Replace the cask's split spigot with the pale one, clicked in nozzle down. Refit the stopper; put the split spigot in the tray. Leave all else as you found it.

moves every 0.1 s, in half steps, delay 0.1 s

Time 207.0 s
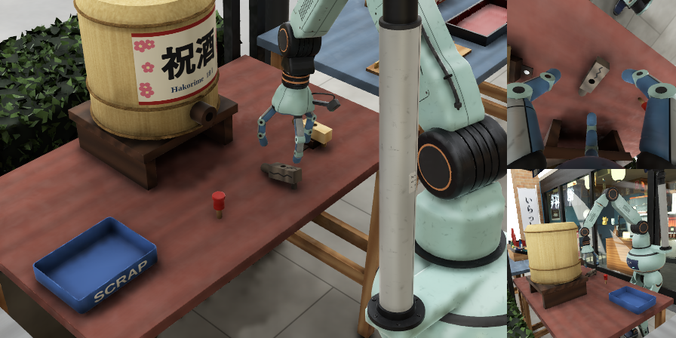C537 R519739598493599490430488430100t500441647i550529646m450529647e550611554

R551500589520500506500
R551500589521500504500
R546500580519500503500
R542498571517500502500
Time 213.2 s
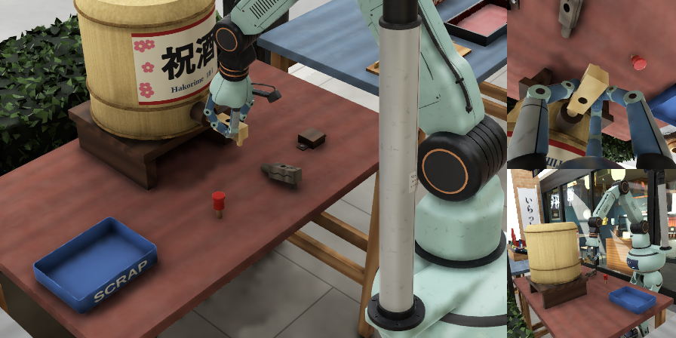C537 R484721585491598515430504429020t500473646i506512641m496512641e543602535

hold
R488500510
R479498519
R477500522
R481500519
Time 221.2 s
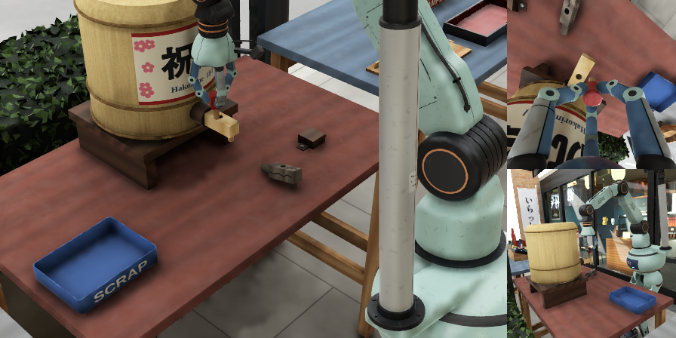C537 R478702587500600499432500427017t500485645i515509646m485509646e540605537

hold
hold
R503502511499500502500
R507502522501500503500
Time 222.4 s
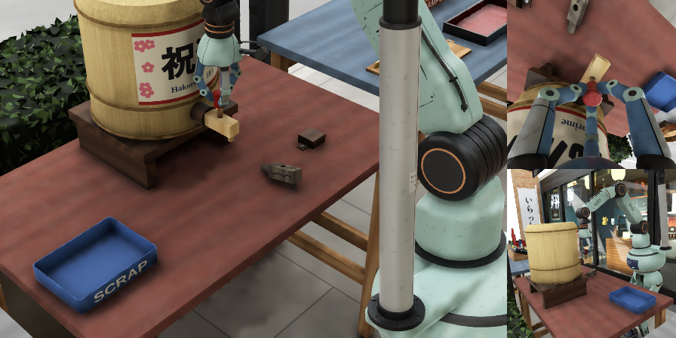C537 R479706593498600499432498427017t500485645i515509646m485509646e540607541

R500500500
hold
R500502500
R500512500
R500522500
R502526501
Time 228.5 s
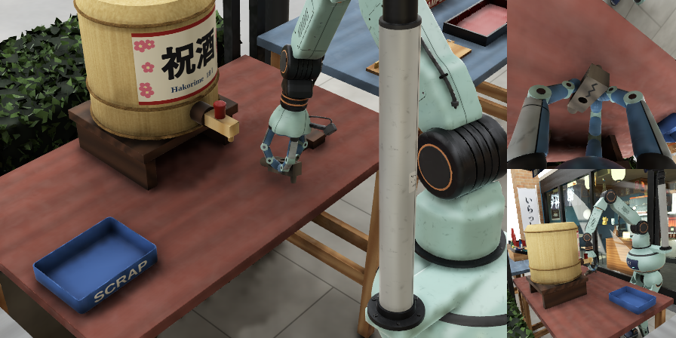C537 R514747589487598487430482431021t500473647i505513641m494513640e547613555

R462458442
R450474422
R442482412i480477480m520477481
R439484413
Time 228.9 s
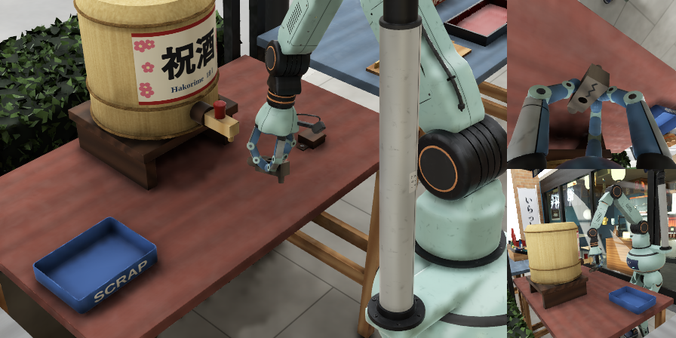C537 R505741576488598487430482431021t500473647i505513641m494513640e546608548

R437486418
R428488422
R420492427
R416494432
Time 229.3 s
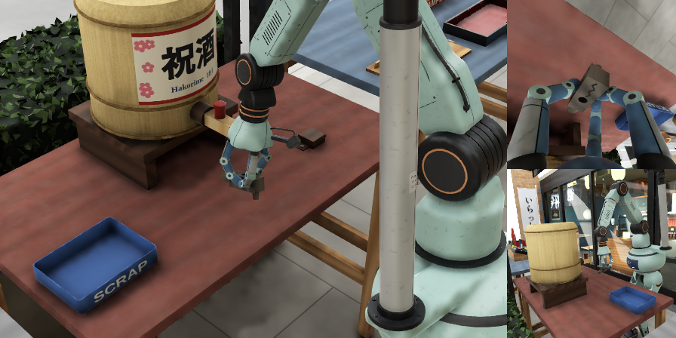C537 R488738556488598487430482431020t500473647i505512641m494512641e538605536

R412496439i480476479m519477479
R409498446
R407500450
R408500448
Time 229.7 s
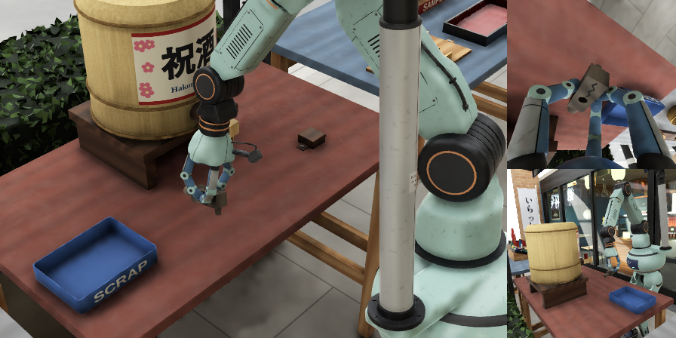C537 R469737544488598487430483431020t500473647i505512641m494512641e529609530

R406500447
R405500449
R403500448
R406500447
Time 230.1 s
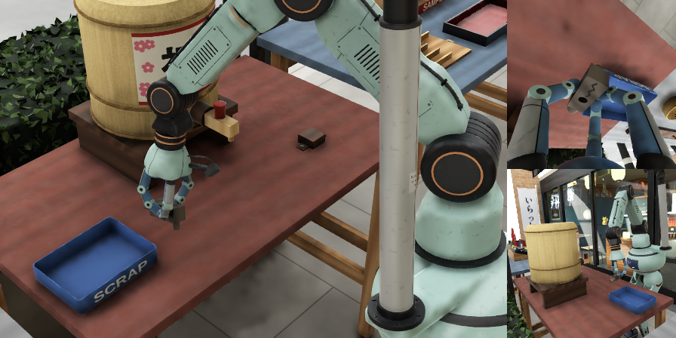C537 R448737532488598487430483431020t500473647i505512641m494512641e518616525

R409502449
R414506453i481476479m519476479
R421510457
R433514463
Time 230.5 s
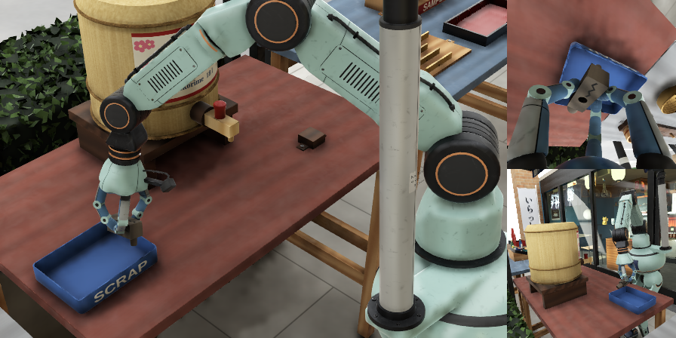C537 R430739521488598487430483431020t500473647i505512641m494512641e508627519

R449514472
R464512479
R480506492
Ri482475480m518476480
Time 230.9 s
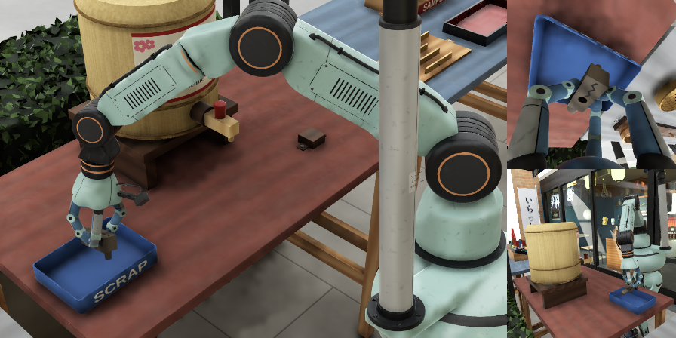C537 R421741516488598487430482431020t500473647i505512641m494512641e503634516

hold
Ri479479478m521479479
R501502498
R500516496504498497500
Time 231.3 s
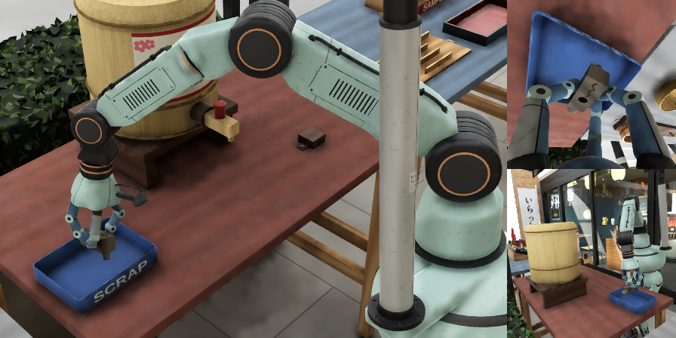C537 R421741516487598487430482431020t500473647i505512641m494512641e503634516

R498530495506498496500
R498540495507498495500
R499540493507498495500
R500532496505498496500
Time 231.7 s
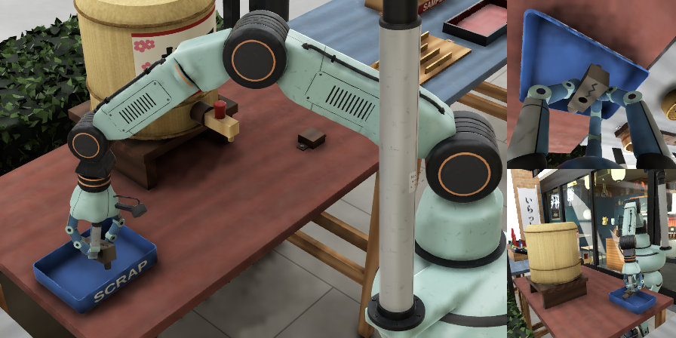C537 R421748515491599491430487430020t500473647i505512641m494512641e501638515

R499522497
R501518498
R500514500
hold
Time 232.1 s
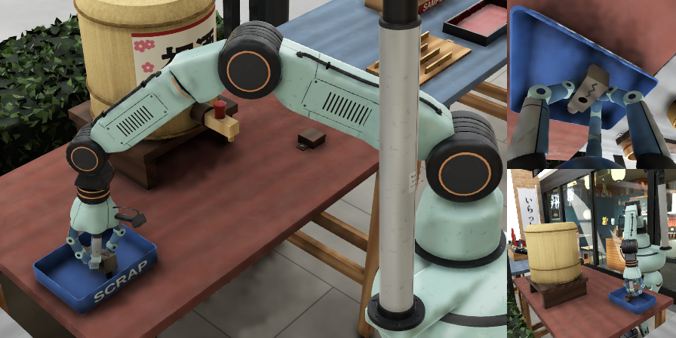C537 R421753515492599492431489429020t500473647i505512641m494512641e499642514

R500502500
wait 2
R500502500t500532483i480484483m519484483
R500506500t500516493i496494496m504494496
Rt500496499i517506504m483506504
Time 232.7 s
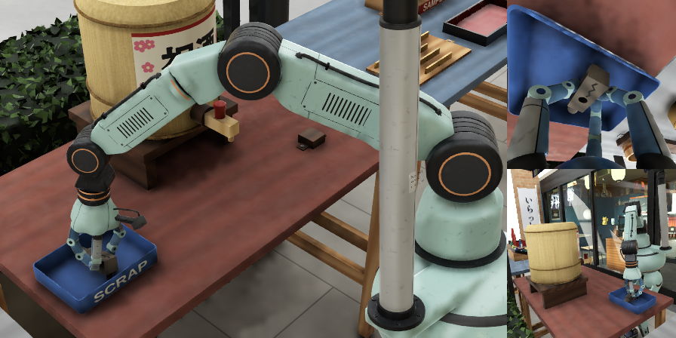C537 R421754515492599492431489429021t500473647i505513641m494513641e499643514

Rt500488500i526511505m475511505
Rt500486500i529511505m471511505
R500496500i521503503m480503503
R500480500t500497500i508498501m492498501
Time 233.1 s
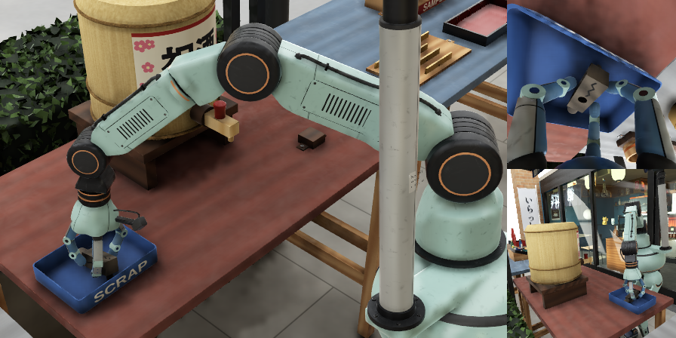C537 R421754515492599492431489429060t500461646i530523646m470523646e499643514

R500460500i501497500
R501444498m501499500
R503436499
R509432500
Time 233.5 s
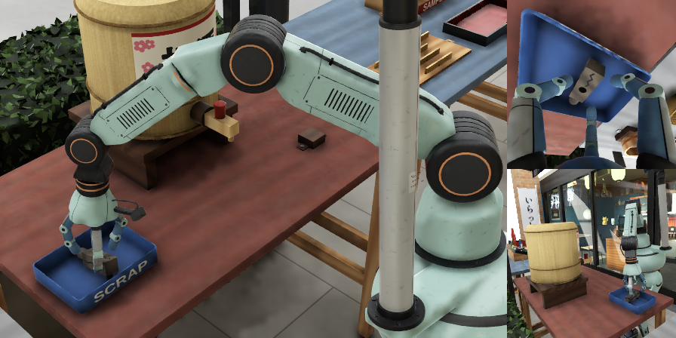C537 R421745515492599492431489429064t500460646i535520647m465520647e502636514

R519434498
R536432496
R549432496
R556438495501500498500
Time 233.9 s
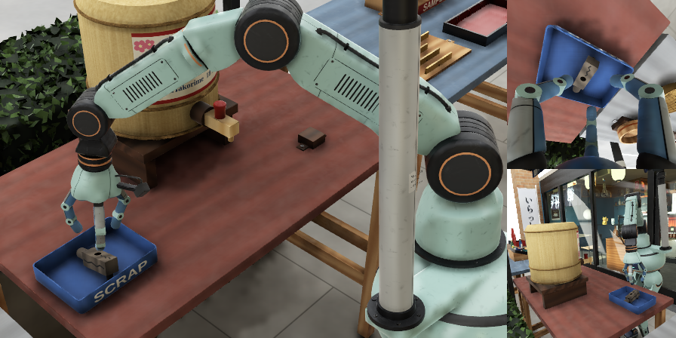C537 R427730514492599492431489429064t500460646i534520647m465520647e510623513

R556446495
R545460496
R530472498
R514488498
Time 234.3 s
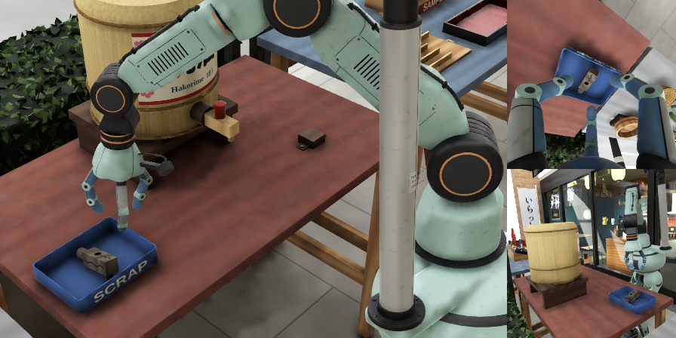C537 R438719514492599493430489429064t500460646i534520647m465520647e519612513

R504498500
hold
hold
hold
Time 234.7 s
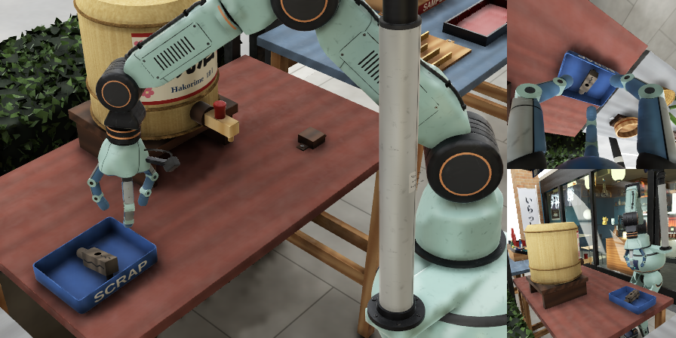C537 R439719513492599493430490429064t500460646i534520647m465520647e519612513

hold
hold
hold
hold
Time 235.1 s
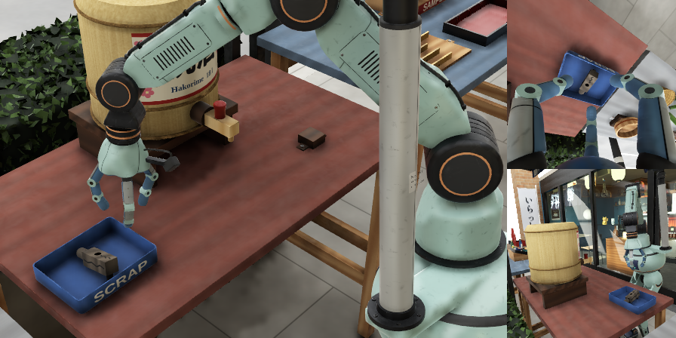C537 R439719514492599493430490429064t500460646i534520647m465520647e519612513

hold
hold
hold
hold
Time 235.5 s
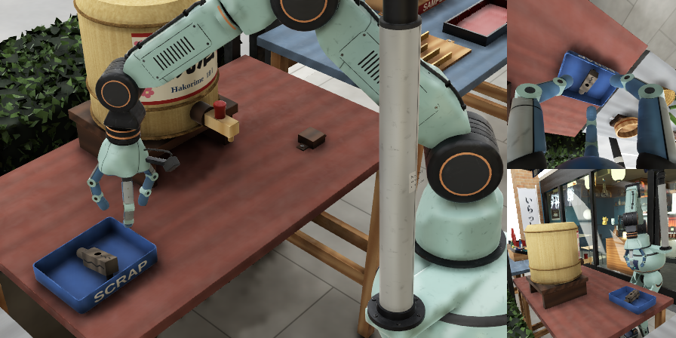C537 R439719514492599493430490429064t500460646i534520647m465520647e519612513

done
